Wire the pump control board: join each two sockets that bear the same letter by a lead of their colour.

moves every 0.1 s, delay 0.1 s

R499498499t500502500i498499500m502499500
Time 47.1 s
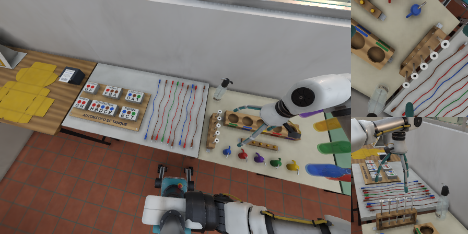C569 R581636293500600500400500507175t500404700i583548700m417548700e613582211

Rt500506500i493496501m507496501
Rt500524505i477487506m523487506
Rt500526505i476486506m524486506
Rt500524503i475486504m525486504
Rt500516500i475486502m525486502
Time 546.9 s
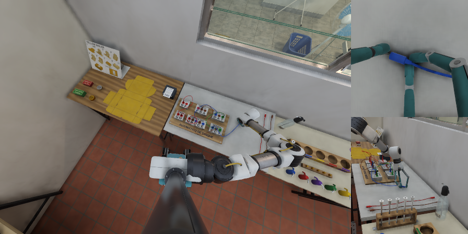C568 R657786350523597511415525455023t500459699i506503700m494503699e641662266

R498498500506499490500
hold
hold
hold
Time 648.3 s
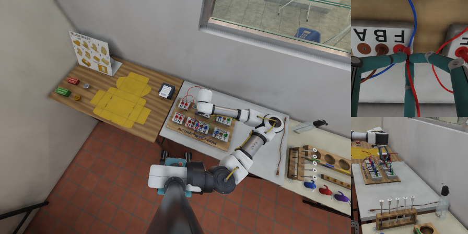C568 R544727363506597523434487574004t500488700i505503700m494504701e619654301

hold
hold
R500499499
R503499499
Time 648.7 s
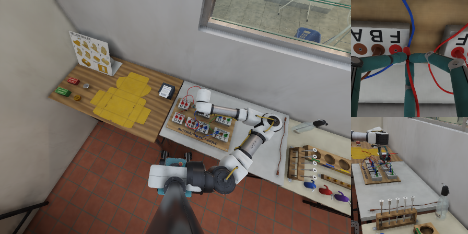C568 R542727363506597523434487574004t500488700i505503700m493504701e618654303

R505498499
R507498500e506498493
R507498500
R508498500
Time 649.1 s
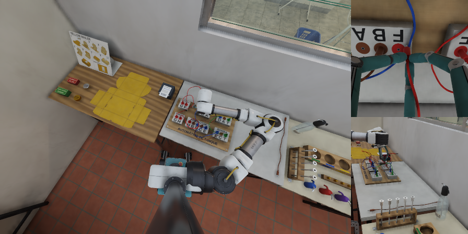C568 R544727363506597523434487574004t500488700i505503700m493504701e619654301

R507498500
R507498500
R506498500
R506498500
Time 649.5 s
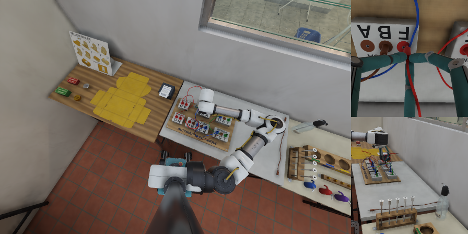C568 R547727364506597523434487574004t500488700i505503700m493504701e621653300

R504498499
R502498499
hold
hold
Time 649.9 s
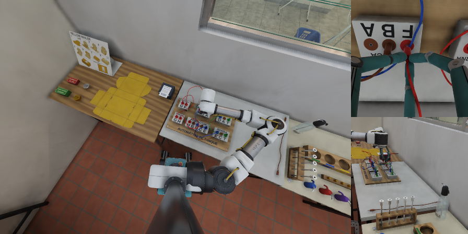C568 R549727364506597523434486574004t500488700i505503700m493504701e622653298

R499499500
R499500500
R499501501
R499502500
R499502500
R499502499
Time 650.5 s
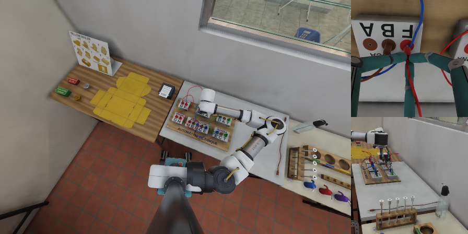C568 R549728364506597523434487574004t500488700i505503700m493504701e622654299

hold
R499501499t500501499i500501499m501499498
Ri502502499
Rt500502498i503502499
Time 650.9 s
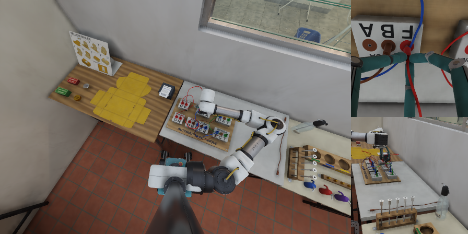C568 R549728364506597523434486574004t500489700i505504700m494504700e622654299

Ri502500500m502497499
Rt500501500i499499500m503496499
Rt500501501m503495500
hold
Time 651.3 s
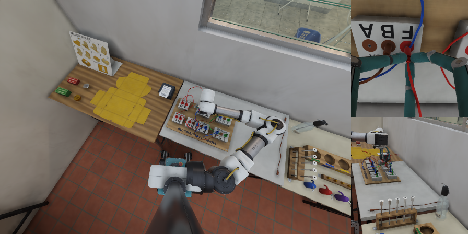C568 R549729364506597523434487574005t500489699i507504699m494504699e622654299

hold
R501499501495501502500
R503500502490501503500
R503499503486501504500
